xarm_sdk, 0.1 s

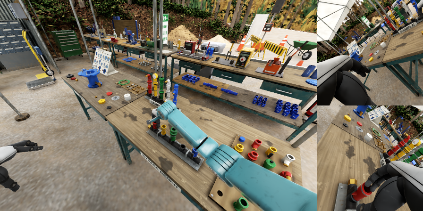R 622 -67 101, 4 2 -100, 99 16 4, 39, tips 15 20 125, 24 74 125, 6 73 125. L 372 389 229, 26 -2 -97, -96 10 -26, 96, tips 15 12 123, 21 -106 124, 4 -106 125. Base. Head -8 38. Camera 132 -12 620, 78 -11 -61, -14 -99 0
right.set_servo_cartesian([622.2, -67.5, 101.4, 177.8, -0.5, 99.5])
right.set_gripper_position(343)
right.move_thumb(14.9, 20.1, 124.7)
right.move_index(23.7, 74.3, 125.4)
right.move_middle(6.4, 73.4, 125.0)
left.set_servo_cartesian([371.5, 389.3, 229.2, -164.9, 0.2, -95.9])
left.set_gripper_position(850)
left.move_thumb(15.2, 12.0, 123.1)
left.move_index(21.2, -105.7, 124.2)
left.move_middle(4.1, -106.2, 125.3)
base.move(0.0, 0.0, 0.0)
head.move(-8.0, 37.9)

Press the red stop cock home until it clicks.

right.set_servo_cartesian([617.8, -80.2, 119.4, 179.9, -0.3, 99.5])
right.set_gripper_position(346)
right.move_thumb(15.0, 20.2, 124.8)
right.move_index(23.2, 73.0, 125.6)
right.move_middle(7.3, 75.4, 127.2)
left.set_servo_cartesian([373.0, 389.3, 229.2, -165.0, 0.2, -95.9])
base.move(0.1, 0.1, 0.0)
head.move(-7.9, 37.8)
